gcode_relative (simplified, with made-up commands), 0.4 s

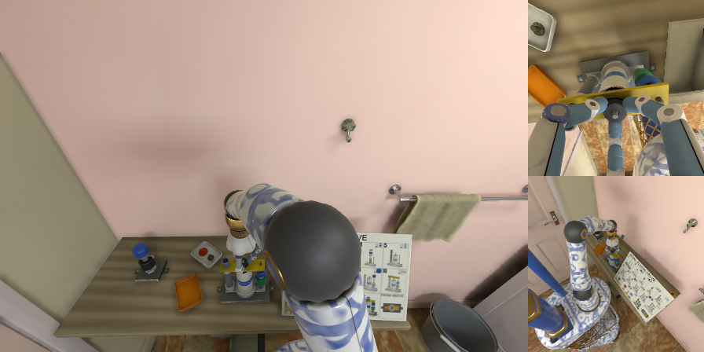R 413 211 181, 0 0 -100, -63 -78 0, 22, tips 0 -20 146, 16 9 146, -17 8 146. Base. Camera 29 150 775, 83 -1 -55, -2 -100 0

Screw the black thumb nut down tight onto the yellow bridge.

G91 G1 X-0.4 Y-0.1 Z0.2 A-0.1 B0.1 C-9.9 S26.0
M100 (thumb) 0.0 -14.2 4.3
M100 (index) 15.0 6.3 6.3
M100 (middle) -14.3 9.7 6.7
